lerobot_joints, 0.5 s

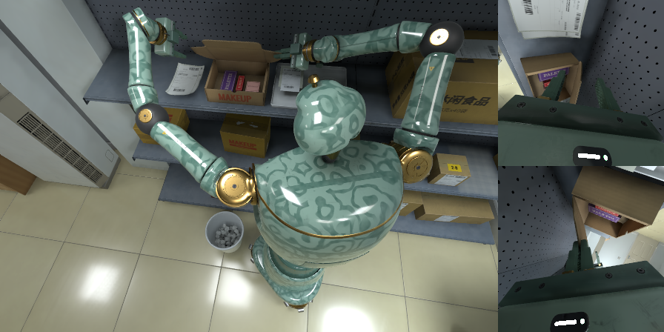R joints 143 20 -136 104 -15 -4 -70, 556 19 1272, 56 72 -42, -76 25 -59, 2. L joints 113 47 -80 52 -101 99 47, 634 361 1305, 47 -43 -77, 76 -23 60, 57. Torso joints 385. Base. Camera -256 217 1932, 49 -3 -87, -15 -99 -5
{"right_j1.pos": 143.1, "right_j2.pos": 20.3, "right_j3.pos": -136.1, "right_j4.pos": 104.2, "right_j5.pos": -14.6, "right_j6.pos": -3.9, "right_j7.pos": -70.3, "right_grip.pos": 2, "left_j1.pos": 113.0, "left_j2.pos": 46.6, "left_j3.pos": -80.5, "left_j4.pos": 52.2, "left_j5.pos": -101.4, "left_j6.pos": 98.7, "left_j7.pos": 46.7, "left_grip.pos": 52, "t1.pos": 384.9, "forward.pos": 0.0, "left.pos": 0.0, "turn_left.pos": 0.0}

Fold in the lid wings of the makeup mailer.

{"right_j1.pos": 143.6, "right_j2.pos": 19.4, "right_j3.pos": -137.1, "right_j4.pos": 104.7, "right_j5.pos": -14.1, "right_j6.pos": -5.3, "right_j7.pos": -69.9, "right_grip.pos": 0, "left_j1.pos": 110.2, "left_j2.pos": 47.2, "left_j3.pos": -80.0, "left_j4.pos": 62.0, "left_j5.pos": -101.1, "left_j6.pos": 92.2, "left_j7.pos": 57.8, "left_grip.pos": 52, "t1.pos": 387.3, "forward.pos": 0.0, "left.pos": 0.0, "turn_left.pos": 0.0}
